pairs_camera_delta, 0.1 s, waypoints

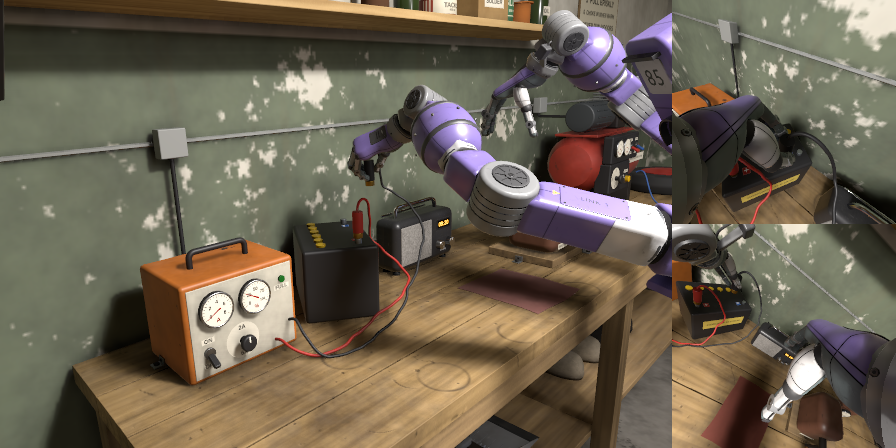R 384 -207 1102, 4 97 26, -67 -16 73, 96, tips 15 -12 123, 21 106 124, 4 106 125, -13 107 122. L 75 -131 1153, 0 56 83, 100 -7 4, 16, tips 15 -28 124, 20 -59 126, 3 -61 125, -12 -53 122. Camera 497, -4 -97 -26

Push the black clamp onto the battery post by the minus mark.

R: position x=+0 y=+0 z=+0 | L: position x=-50 y=+41 z=+82 rotation rx=+0.3 ry=-0.6 rz=+0.3 grip=-15 thumb thumb_x=+1 thumb_y=-19 thumb_z=-5 index index_x=-1 index_y=+13 index_z=-5 middle middle_x=+1 middle_y=+7 middle_z=-3 ring ring_x=+0 ring_y=+0 ring_z=+0
